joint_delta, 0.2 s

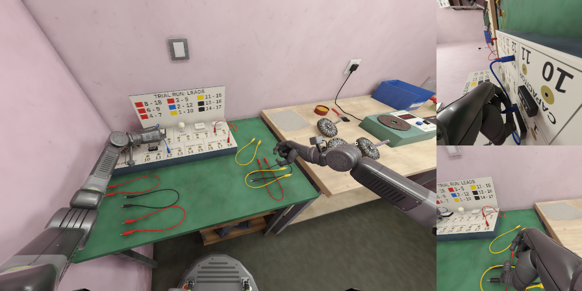R joints 30 68 -39 111 77 -37 47, 463 -234 990, 2 67 -74, 100 -4 0, 12, tips 17 28 106, 17 66 108, 6 44 74, -10 40 66, -21 39 60. L joints 36 31 -14 67 79 -47 -116, 663 321 937, 82 11 -56, -16 99 -4, 0, tips 17 -35 106, 19 -56 108, 6 -45 63, -10 -42 56, -22 -42 51. Torso joints 362. Base. Head 0 45. Camera 75 -1 1457, 70 0 -71, 0 -100 0

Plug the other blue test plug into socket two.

R500500500500500499500501t500499501i500500500m500500500r500500500l500500500 L497496501491504503486499t504476484i505522484m500501501r500500500l501501501 B500500500 E500500
